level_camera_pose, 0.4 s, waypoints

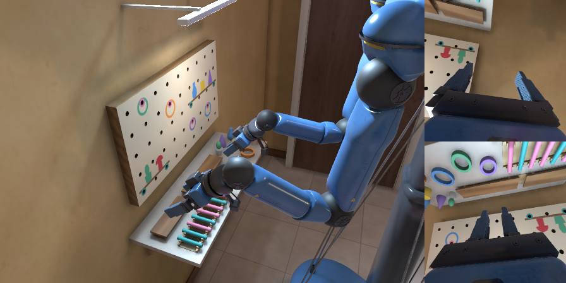R 35 739 1070, -60 75 28, -41 1 -91, 29. L -117 617 661, -70 64 31, -41 0 -91, 94. Base. Camera 949, -2 54 84, 100 5 0
R509685517440575528459501409029 L471654415430564531459500409094 B500500500

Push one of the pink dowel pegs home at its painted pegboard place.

R500683502433567531459500409029
